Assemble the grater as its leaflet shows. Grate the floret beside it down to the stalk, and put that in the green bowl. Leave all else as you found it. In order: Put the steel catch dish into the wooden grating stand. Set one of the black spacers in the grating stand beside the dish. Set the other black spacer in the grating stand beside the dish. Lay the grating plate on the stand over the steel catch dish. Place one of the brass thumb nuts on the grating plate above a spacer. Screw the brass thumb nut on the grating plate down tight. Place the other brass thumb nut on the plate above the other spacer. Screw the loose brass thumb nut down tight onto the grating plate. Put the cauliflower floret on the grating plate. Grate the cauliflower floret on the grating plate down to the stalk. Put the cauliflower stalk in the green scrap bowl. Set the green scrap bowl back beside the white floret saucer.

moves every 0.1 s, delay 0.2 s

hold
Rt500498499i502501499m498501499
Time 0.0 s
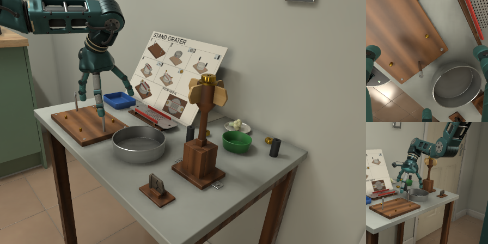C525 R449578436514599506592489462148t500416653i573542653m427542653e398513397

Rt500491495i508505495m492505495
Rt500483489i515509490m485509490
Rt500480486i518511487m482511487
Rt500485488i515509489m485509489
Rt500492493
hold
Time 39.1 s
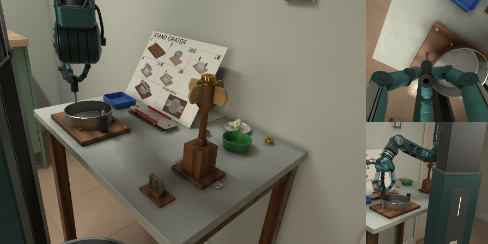C525 R415573467500600500569500428018t500482652i514508652m486508652e449530394

R500504500i489489493m511491494
Ri489489493m511491494
Ri489489493m511491494
Ri489489493m511491493
Ri489489493m511491493
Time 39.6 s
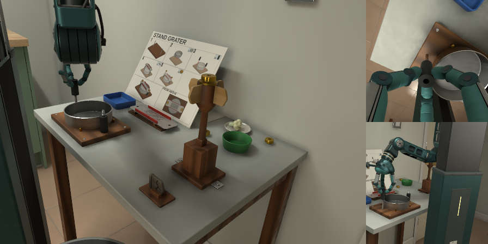C525 R415576467500600500569500428018t500482652i514508652m485508652e449530394

R500500500i489489493m511491494
R500504500i489489493m511491494
R500508500i489489493m511491494
R500515500i489489493m511491494
R500520500i489489493m511491494
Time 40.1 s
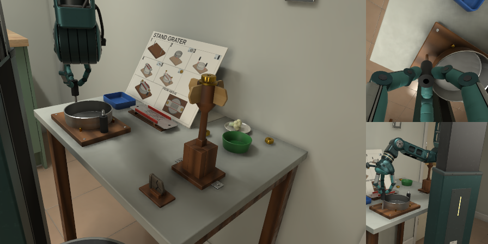C525 R415577467500600500569500428018t500482652i514508652m485508652e449530394

R500524500i489489493m511491494
R500523500i489489493m511491493
R500520500501500500500i489489493m511490493
R500515500i489489493m511490494
R500510500i489489493m511491494
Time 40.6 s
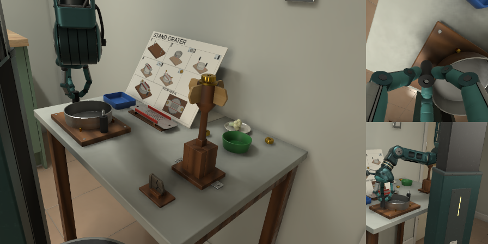C525 R415588467500600500569500428018t500482652i514508652m485508652e450530393

R500506500t500509496i492492495m508493495
Rt500503499i497497499m503497499
Rt500499500i501500500m499500500
Rt500499500
Rt500498499i501501499m499501499
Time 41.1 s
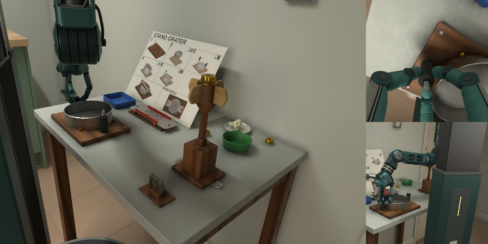C525 R415591467500600501569500428022t500480653i516509653m484509653e450530392

Rt500498500i502501500m498501500
Rt500495500i506504500m494504500
Rt500495500i506504500
hold
hold
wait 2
